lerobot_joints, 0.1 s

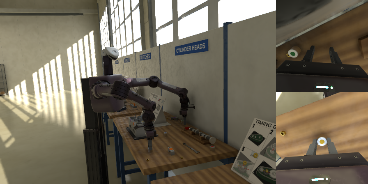R joints 100 45 -125 116 -62 -6 140, 393 -194 32, 0 -1 -100, -31 95 -1, 30. L joints 91 34 -123 50 -64 21 111, 607 372 32, 0 0 -100, 0 -100 0, 46. Torso joints 745. Base. Camera 663 -1427 579, -26 96 -13, 97 25 -6
{"right_j1.pos": 99.6, "right_j2.pos": 45.0, "right_j3.pos": -124.6, "right_j4.pos": 116.1, "right_j5.pos": -62.1, "right_j6.pos": -6.0, "right_j7.pos": 139.8, "right_grip.pos": 28, "left_j1.pos": 91.2, "left_j2.pos": 33.5, "left_j3.pos": -123.4, "left_j4.pos": 49.6, "left_j5.pos": -64.5, "left_j6.pos": 21.2, "left_j7.pos": 110.6, "left_grip.pos": 42, "t1.pos": 745.4, "forward.pos": 0.0, "left.pos": 0.0, "turn_left.pos": 0.0}

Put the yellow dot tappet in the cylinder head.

{"right_j1.pos": 101.0, "right_j2.pos": 46.0, "right_j3.pos": -123.9, "right_j4.pos": 117.5, "right_j5.pos": -63.2, "right_j6.pos": -5.3, "right_j7.pos": 139.8, "right_grip.pos": 20, "left_j1.pos": 92.7, "left_j2.pos": 34.3, "left_j3.pos": -123.1, "left_j4.pos": 50.9, "left_j5.pos": -65.8, "left_j6.pos": 20.9, "left_j7.pos": 110.5, "left_grip.pos": 42, "t1.pos": 745.5, "forward.pos": -0.1, "left.pos": 0.0, "turn_left.pos": 0.0}
